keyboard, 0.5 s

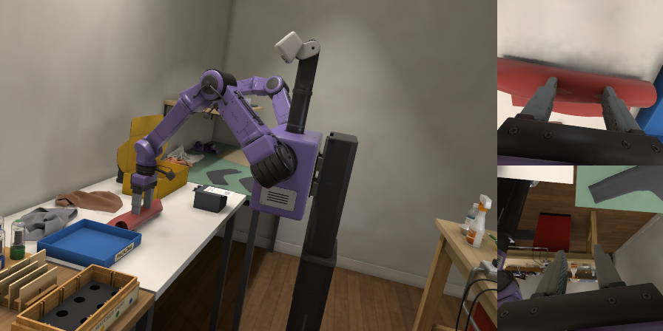R -21 256 1880, 65 76 -11, 1 14 99, 40. L -290 494 1291, 0 100 0, -26 0 -97, 66. Base. Camera 554, 4 22 98, 99 -17 0

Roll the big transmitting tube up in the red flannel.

L> a20 w5
